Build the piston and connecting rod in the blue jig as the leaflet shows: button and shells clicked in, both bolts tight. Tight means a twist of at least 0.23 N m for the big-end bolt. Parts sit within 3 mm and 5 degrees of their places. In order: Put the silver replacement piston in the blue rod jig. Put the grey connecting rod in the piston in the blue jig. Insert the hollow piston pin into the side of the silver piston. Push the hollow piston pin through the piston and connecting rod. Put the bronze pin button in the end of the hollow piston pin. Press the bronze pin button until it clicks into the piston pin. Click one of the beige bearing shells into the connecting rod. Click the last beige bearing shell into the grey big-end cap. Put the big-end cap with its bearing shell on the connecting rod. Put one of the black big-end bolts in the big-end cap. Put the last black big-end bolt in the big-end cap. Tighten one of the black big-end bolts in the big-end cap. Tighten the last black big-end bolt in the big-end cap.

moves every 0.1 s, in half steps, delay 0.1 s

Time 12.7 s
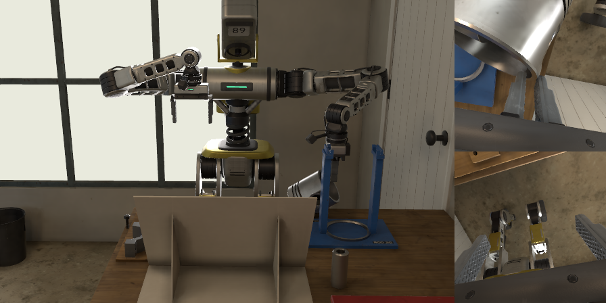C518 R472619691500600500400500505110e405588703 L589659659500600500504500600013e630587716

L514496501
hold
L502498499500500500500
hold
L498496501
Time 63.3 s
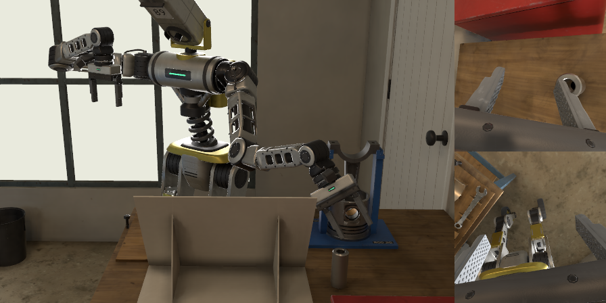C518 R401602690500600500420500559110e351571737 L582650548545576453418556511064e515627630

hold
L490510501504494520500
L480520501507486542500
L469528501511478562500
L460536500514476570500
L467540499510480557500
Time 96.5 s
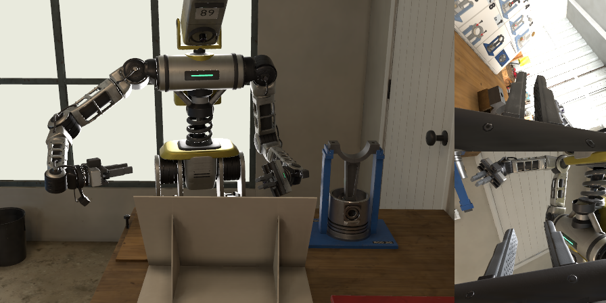C518 R427640636587500549451509587036e367619677 L524651635439483423462420547012e539652747

L432498535449556457500
L437506534451556456500
L440514531452556454500
L440518526452558454500
L445520519453558456500
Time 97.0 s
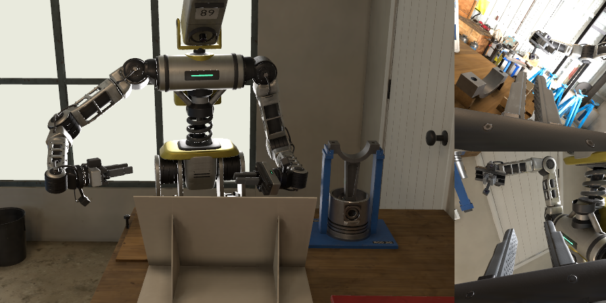C518 R427640636587500549451509587036e367619677 L506651644405491472475471592012e550653731

L451524514453556456500
L453524507452554454500
L456522498451554453500
L459520493449554454500
L461518486451552456500
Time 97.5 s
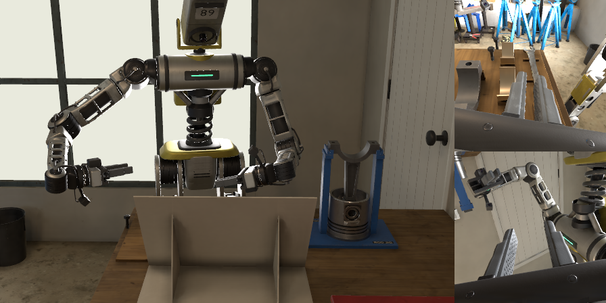C518 R427640636587500549451509587036e367619677 L492657647407531520526516595012e556648707

L461516483449552454500
L463512482449552454500
L464510481449552454500
L466508482449550454500
L468508485449550454500e468452435
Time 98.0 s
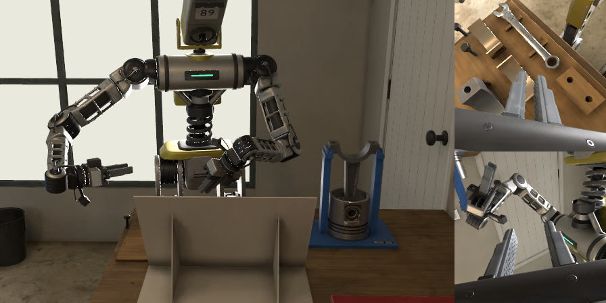C518 R427640636587500549451509587036e367619677 L481662642446578531577531555012e550637683

L471510488451552453500e472444437
L476514491455548454500e471444443
L485522495464538462500
L492530499475526474500
L496532501487514488500
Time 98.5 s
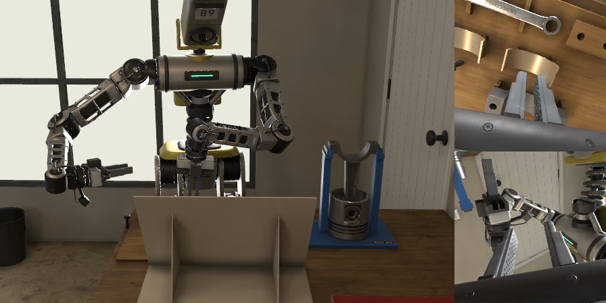C518 R427640636587500549451509587036e367619677 L475665639494600505600506505012e541625668

L498526501
L498516501
hold
hold
L500500500500500500522
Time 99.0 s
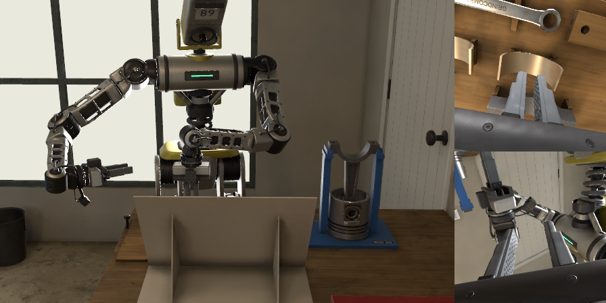C518 R427640636587500549451509587036e367619677 L474671640500600500600500498012e540625669

hold
L500504500
L500518500503498500500
L498530501
L497528500
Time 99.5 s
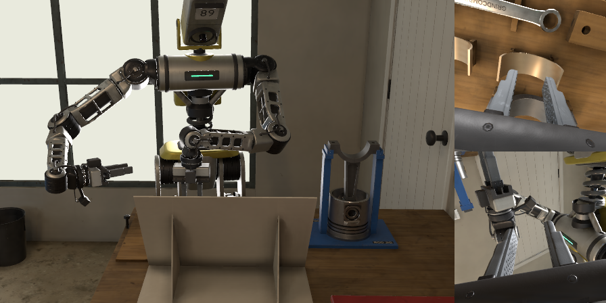C518 R427640636587500549451509587036e367619677 L474673639500600500600500499034e540626669

L499522498
L500512500
hold
hold
hold
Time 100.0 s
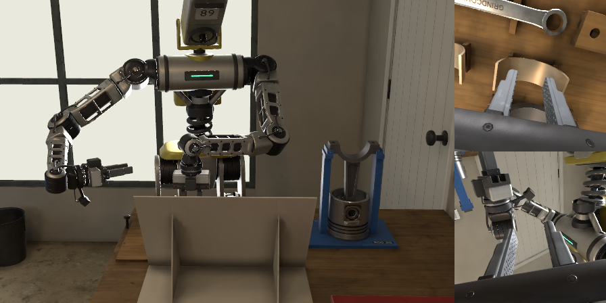C518 R427640636587500549451509587036e367619677 L474678639499600501600501499034e539627670

L500500500500500500526
hold
hold
hold
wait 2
L500488500
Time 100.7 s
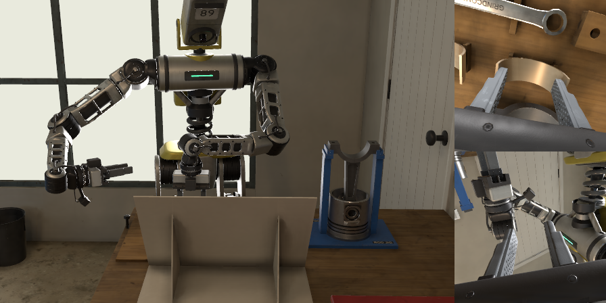C518 R427640636587500549451509587036e367619677 L474677639499600501600501499058e539627670

L502474499
L504450499501500502500
L512432495504498505500
L539434484513492512500
L571448472523486520500e565476499
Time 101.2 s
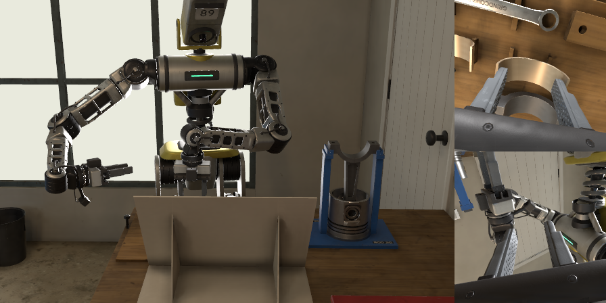C518 R427640636587500549451509587036e367619677 L475667639498600502600502500058e541624668

L592454462531472523500e579470503
L599454459537458524500e575472506
L599448456538444520500e568464505
R500500500 L595444454539434514500e558458502
L588440452539426508500e547452499
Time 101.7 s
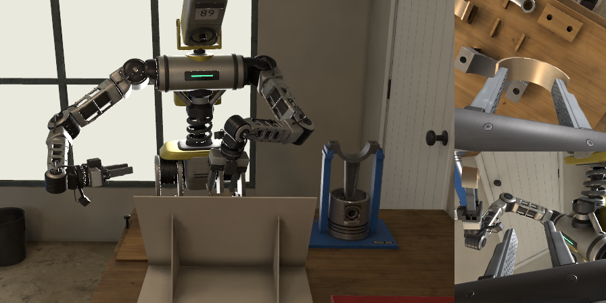C518 R427640636587500549451509587036e367619677 L499654629473593525592517534058e560616669

L583440452538424501500e537454497
L580436452536422495500
L578436453533422492500
L578436453529422488500
L580436454528420483500
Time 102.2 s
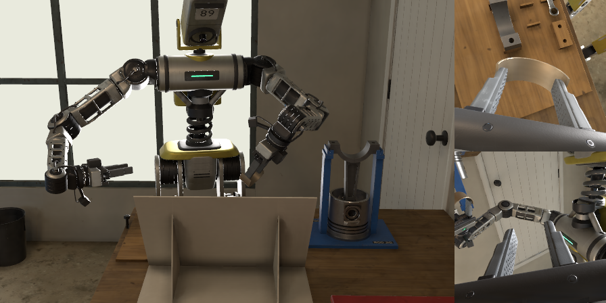C518 R427640636587500549451509587036e367619677 L522636616451583528544496590058e570605668

L581432459523420480500
L586432462520420477500
L591430468516420476500
L598430475513418475500
L604432489510418472500e538448525
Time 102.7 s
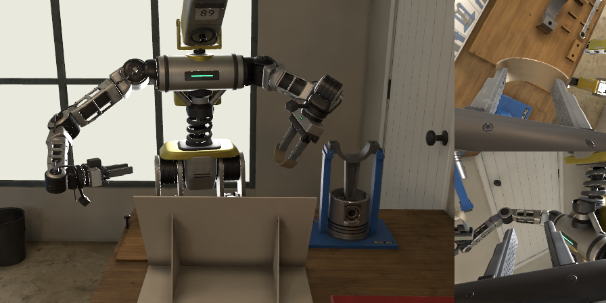C518 R427640636587500549451509587036e367619677 L545618605454588508468475591058e576592669

L609436500509420471500e540444531
L614442518508422469500e545448540
L615452538511424470500e545452548
L610466556516428470500e542446551
L596480565520438474500e535450552
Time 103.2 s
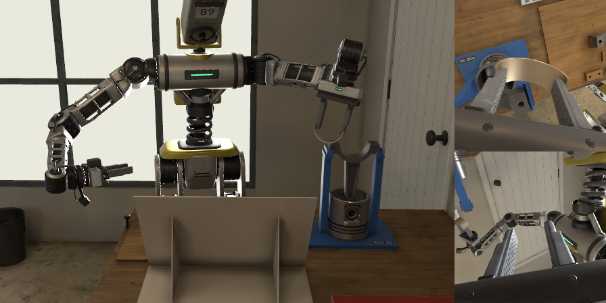C518 R427640636587500549451509587036e368618677 L575602607482598490409487540058e588578678

L571498557518454481500e526470541
L545514543514470488500e518490530
L523524523508486493500e511500519
L507522508503496497500e506504510
L498512501e503502503
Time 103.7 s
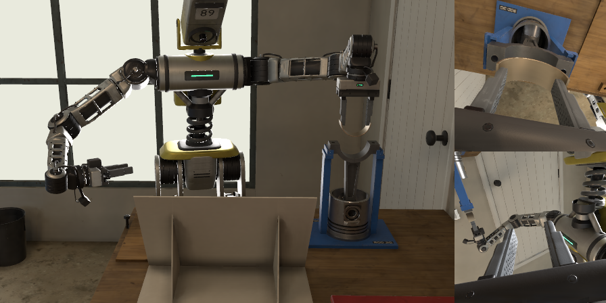C518 R428640636587500549451509587036e367619677 L592602620500600500400500502058e594571688

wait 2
L500500500
hold
L500504500
L500510500
L500516500
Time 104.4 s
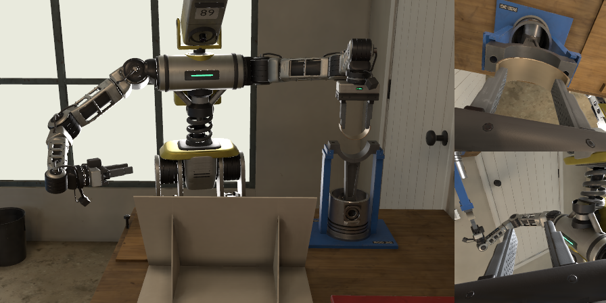C518 R427640636587500549451509587036e367619677 L592604620500600500400500502058e595571689

L502518499500498500500
L502520499
L500524500
L500532500
L500538500
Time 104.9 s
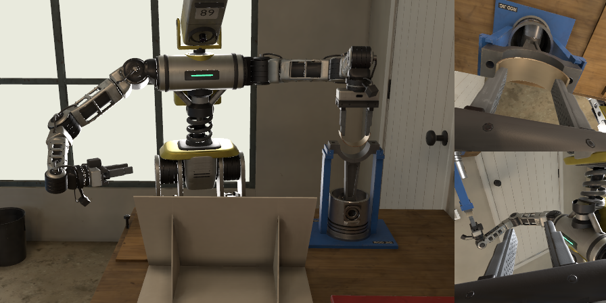C518 R427640636587500549451509587036e367619677 L593610620500600500400500501058e596574689

L500536500
L500528500
L500520500
L500512500
hold
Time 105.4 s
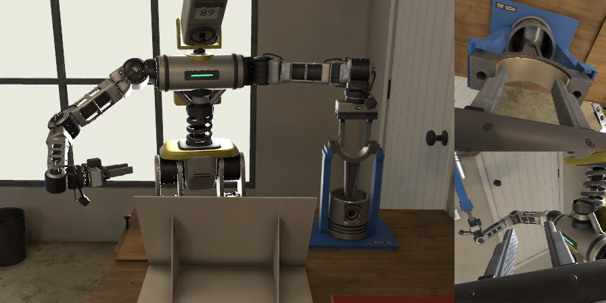C518 R427640636587500549451509587036e367619677 L593617620500600500400500501058e597577691

L499512498
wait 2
L500508500501500502490
L499504498501500502490
L499504498501500502490
L499500498500500500486
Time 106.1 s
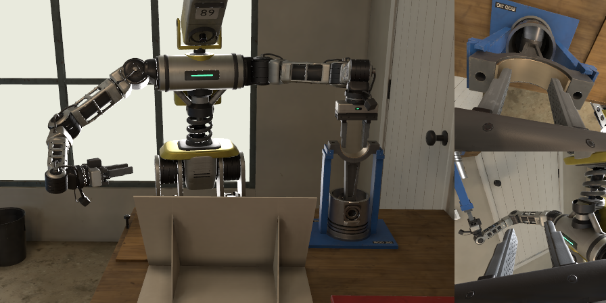C518 R428640636587500549451509587036e367619677 L592618620500600500400500501047e597577691

hold
hold
hold
R508512503485492510497 L500480500
R518524508466482522497 L501462502
R525536513450472533500 L500460500
